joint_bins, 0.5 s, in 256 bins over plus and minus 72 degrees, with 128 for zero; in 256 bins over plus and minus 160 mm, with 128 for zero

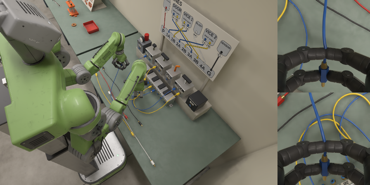R joints -28 -23 88 49 116 152 87, 431 -12 135, -1 0 -100, 53 85 0, 0, tips 18 -3 129, 18 7 129, -18 12 129, -18 -11 129. L joints 8 -30 85 63 107 163 40, 441 249 134, 0 0 -100, -53 85 0, 0, tips 18 6 130, 18 -4 130, -18 -11 130, -18 12 130. Torso joints 722. Base. Camera 114 -493 1049, 30 45 -84, 85 -53 2

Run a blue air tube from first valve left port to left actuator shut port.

133 160 105 121 149 114 117 0 128 128 128 128 128 128 128 128 128 128 128 128 123 136 111 133 156 110 134 0 128 128 128 128 128 128 128 128 128 128 128 128 126 128 128 128
